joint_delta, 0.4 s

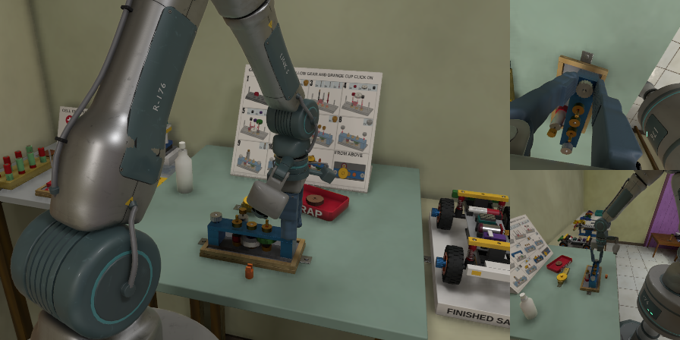R joints 39 25 120 0 34 -109, 388 -288 82, 1 -1 -100, -94 35 -1, 28. Torso joints 317. Base. Camera -412 -162 579, 91 -6 -40, -7 -100 0

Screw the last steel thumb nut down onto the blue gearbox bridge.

R491507490493506450494 B500500500
